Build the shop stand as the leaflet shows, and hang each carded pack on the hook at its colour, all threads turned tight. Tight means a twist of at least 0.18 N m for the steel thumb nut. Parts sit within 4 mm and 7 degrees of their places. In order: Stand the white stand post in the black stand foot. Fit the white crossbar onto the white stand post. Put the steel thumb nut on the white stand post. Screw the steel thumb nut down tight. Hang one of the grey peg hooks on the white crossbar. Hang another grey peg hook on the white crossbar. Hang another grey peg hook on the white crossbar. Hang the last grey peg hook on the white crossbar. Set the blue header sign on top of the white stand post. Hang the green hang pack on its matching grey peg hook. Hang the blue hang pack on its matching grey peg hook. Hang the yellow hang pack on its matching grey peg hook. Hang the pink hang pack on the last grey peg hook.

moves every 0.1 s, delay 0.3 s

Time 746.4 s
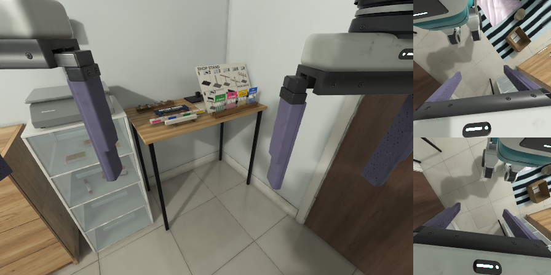C531 R543543294500600500400500495128e608488260 L456537290500600500400500495128e396486248 E498531

hold
R500498500 L500498500
R500494500e500494500 L500494500e500494500
R500488500e500487500 L500488500e500487500
R500482500e500481500 L500482500e500481500
R500477500e500479500 L500477500e500479500
R500474500e499478500 L500474500e501478500
R500475500e499479500 L500475500e501478500
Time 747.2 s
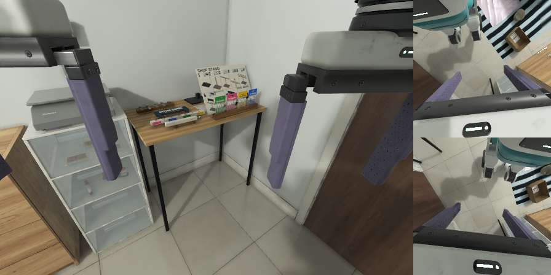C531 R543543294500600500400500495128e608488260 L456537290500600500400500495128e396486248 E498531

R500478500e500479500 L500478500e500479500
R500480500e500479500 L500480500e500479500
R500480500e500479500 L500480500e500479500
R500479500e500479500 L500479500e500479500
R500479500e500479500 L500479500e500479500
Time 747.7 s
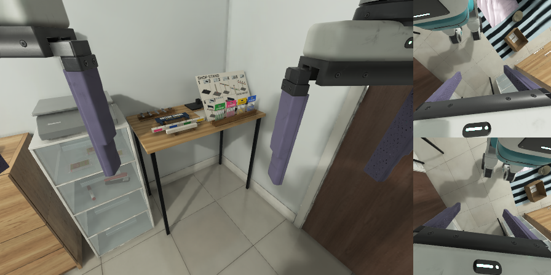C531 R543541294500600500400500495128e608488259 L456535290500600500400500495128e396485248 E498531

R500480500e500479500 L500480500e500479500
R500480500e500479500 L500480500e500479500
R500480500e500479500 L500480500e500480500
R500480500e500480500 L500480500e500480500
R500480500e500480500 L500480500e500480500
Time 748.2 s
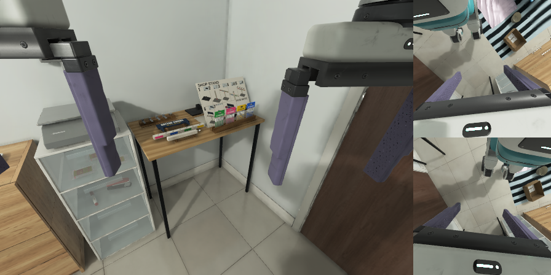C531 R543541294500600500400500495128e608488259 L456535290500600500400500496128e396485248 E498531

R500480500e500480500 L500481500e500480500
R500483500e501481500 L500484500e499481500
R500489500e502484501 L500489500e498484500
Re501492501 L500495500
hold
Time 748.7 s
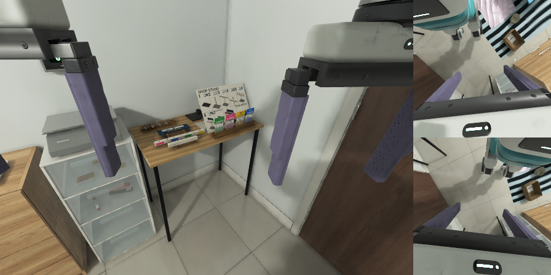C531 R543541294500600500400500495128e608488259 L456536290500600500400500496128e396486248 E498531

hold
hold
hold
hold
B504500498
B511500493
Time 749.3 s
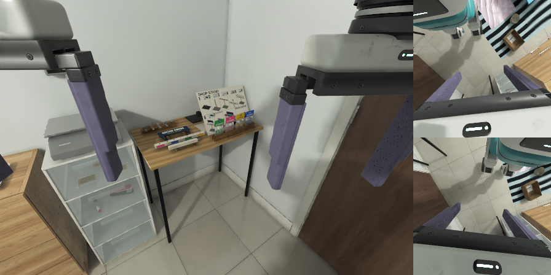C531 R543543294500600500400500495128e608488260 L456537290500600500400500495128e396486248 E498531

B520500487
B529499482
B538499477
B545499473
B551499469
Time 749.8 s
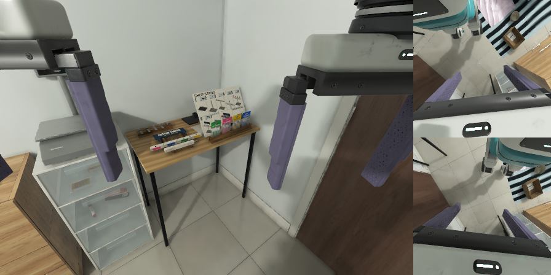C530 R543543294500600500400500495128e608488260 L456537290500600500400500496128e396486248 E498531

B556498465
L501500501 B561498462
B565498459
R501500500 B567497458
B569497457
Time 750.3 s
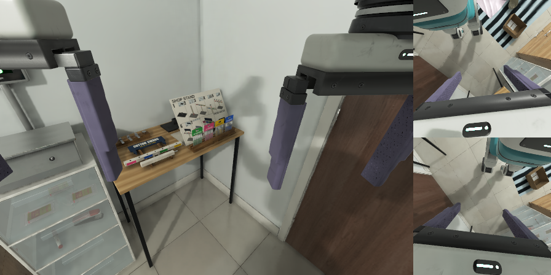C530 R543543294500600500400500495128e608488260 L456537290500600500400500495128e396486248 E498531

B570497457
B569497457
R500500501 B567497458
B564498460
B560498462
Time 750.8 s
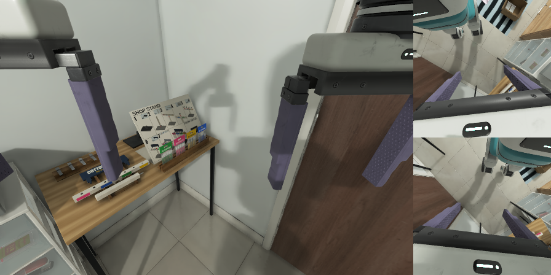C531 R543543294500600500400500495128e609488259 L456537290500600500400500495128e396486248 E498531

B555498465
B550498469
B543499474
B536500478
B528500483
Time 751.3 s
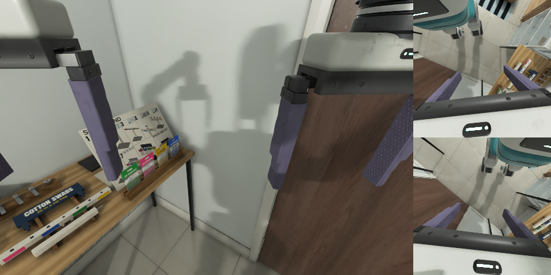C531 R543543294500600500400500495128e608488259 L456537290500600500400500495128e396486248 E498531

R499499499 L499499498 B519500488
B510500493
B504500499
B503500506
B506500514
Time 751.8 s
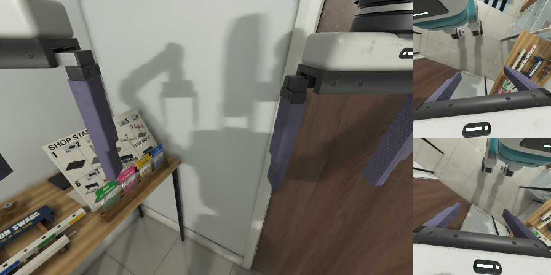C531 R543543294500600500400500495128e608488259 L456537290500600500400500495128e396486248 E498531

B511500522
B515500530
B518501537
R499500500 L499500500 B522501544
B525501550
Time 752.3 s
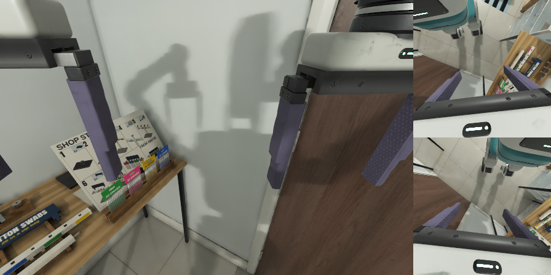C531 R543543294500600500400500495128e608488260 L456537290500600500400500495128e396486248 E498531

B528501556
B530502562
B533502567
B535502571
R499500501 B536502575
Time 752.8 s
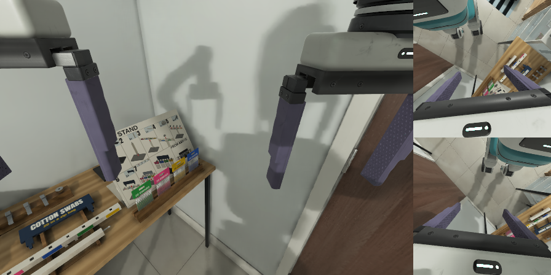C531 R542543294500600500400500495128e608488260 L456537290500600500400500495128e395486248 E498531

B538503578
L499500499 B539503580
B540503582
B541503583
B541503583
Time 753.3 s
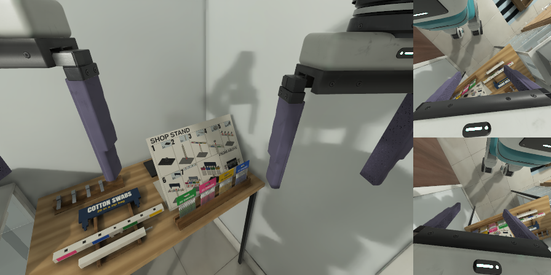C531 R542543294500600500400500495128e608488260 L456537290500600500400500495128e396486248 E498531

B540503583
B539503582
B539503579
B538503576
B536503573
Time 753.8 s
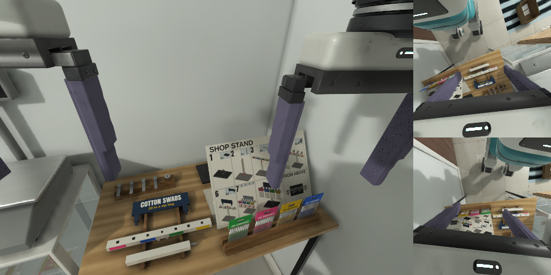C531 R542543294500600500400500495128e608488260 L456537290500600500400500495128e395486248 E498531

B533502569
B531502564
B529502559
B526501553
B523501547
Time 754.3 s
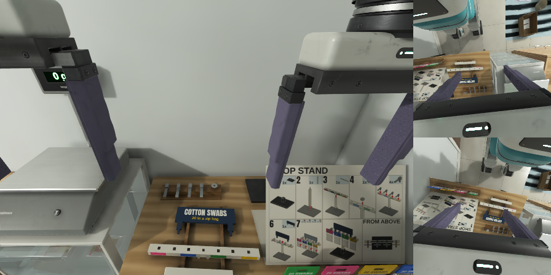C531 R542543294500600500400500495128e608488260 L456537290500600500400500495128e396486248 E498531

R501500499 B519501540
B516500533
L501500500 B512500526
R501500499 B509500518
B505500510
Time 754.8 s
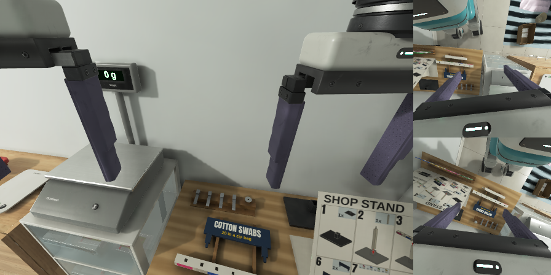C531 R543543294500600500400500495128e608488260 L456537290500600500400500495128e396486248 E498531

hold
hold
hold
E486506
E459518
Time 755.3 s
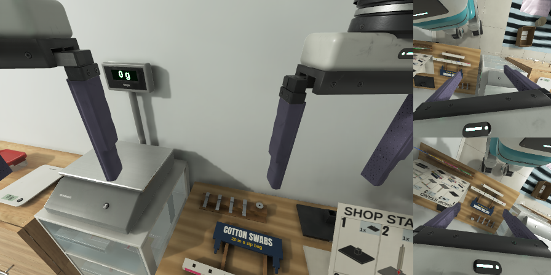C531 R543543294500600500400500495128e608488260 L456537290500600500400500495128e396486248 E498531

E425533
E395546
E380553
E381552
E401544
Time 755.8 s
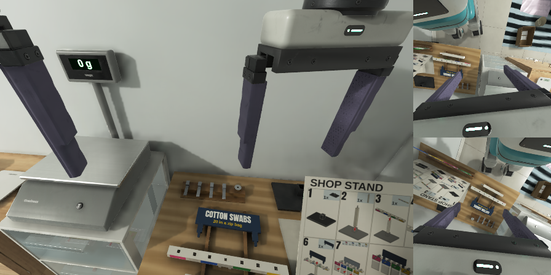C537 R524540303500600500405500470128e596486287 L442534277500600500405500470128e394483221 E483537

E435529
hold
hold
hold
hold
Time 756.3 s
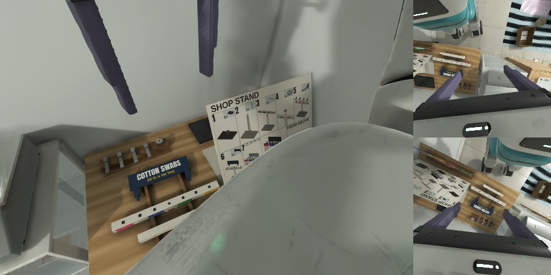C549 R487536307500600500429500429128e559481326 L426530246500600500429500429128e410479174 E455549

hold
hold
R497506501500501500460
R494514503499503501460
R490525506498507502460
R486532508497510503500 L500500500
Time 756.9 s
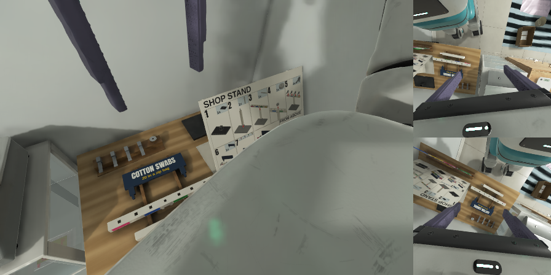C550 R485537307500600500430500429128e557481327 L426530245500600500430500428128e411479173 E454550

R484536509496513503500e496509508
R483536508496515504460
R484536507496516504462
R486536506495516503500
R486536505495516503500e496511508
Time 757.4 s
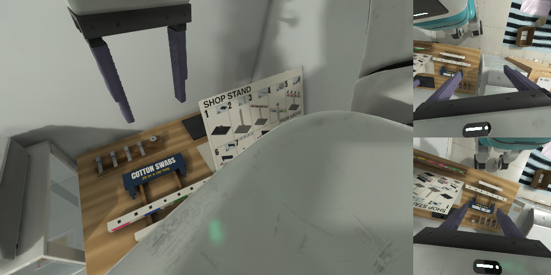C550 R478554311495600495417493444068e555486332 L426530245500600500430500428128e411479173 E454550

R486537504495516503500e496510507
R487536503495515503500e495511508
R489536502495515503500e496517511
R490536500495516503500e497522513
R491535498495516503500e497521511
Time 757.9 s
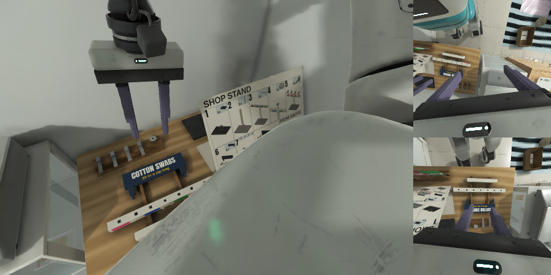C550 R470574314487598488405484472050e551493337 L426530245500600500430500428128e411479173 E454550

R492534497494516503500e499523511
R493533495494516502500e498522510
R495531493494517502500e498520508
R496530492494517502500e501522508
R498528490493516502500
